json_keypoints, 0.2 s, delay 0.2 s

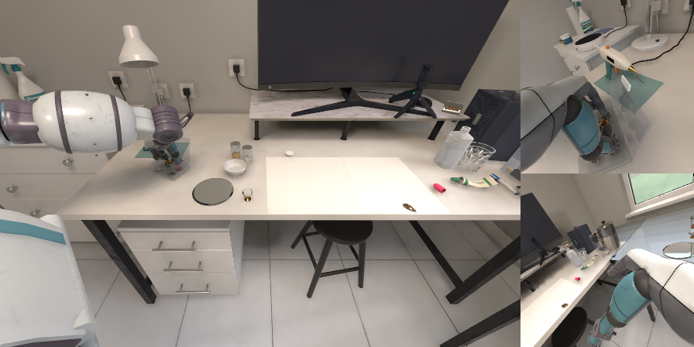R 720 -212 146, 35 75 -57, 91 -41 1, 119, tips 21 -14 152, 30 129 154, 6 130 155. L 470 788 28, 22 12 -97, 37 -93 -3, 11, tips 24 -35 134, 26 -78 136, 9 -55 81. Camera 240 61 487, 56 56 -61, 71 -71 0
{"right": {"points": [678.1, -301.4, 214.3, 656.7, -183.1, 145.2, 783.2, -240.7, 147.2], "thumb": [21.4, -13.9, 151.8], "index": [29.7, 128.9, 153.8], "middle": [5.7, 129.7, 154.6]}, "left": {"points": [444.4, 773.6, 144.0, 476.1, 773.0, 27.2, 464.5, 802.0, 28.1], "thumb": [24.4, -34.8, 133.5], "index": [26.1, -78.2, 135.9], "middle": [8.7, -54.7, 81.4]}}

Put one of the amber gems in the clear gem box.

{"right": {"points": [678.0, -301.8, 214.2, 656.7, -183.4, 145.2, 783.2, -241.1, 147.1], "thumb": [21.4, -13.5, 151.6], "index": [29.7, 130.0, 153.7], "middle": [5.8, 129.9, 154.6]}, "left": {"points": [444.4, 771.7, 140.3, 474.2, 776.6, 23.7, 466.8, 795.1, 24.3], "thumb": [24.4, -38.0, 132.3], "index": [26.7, -73.9, 134.2], "middle": [8.7, -54.8, 81.4]}}
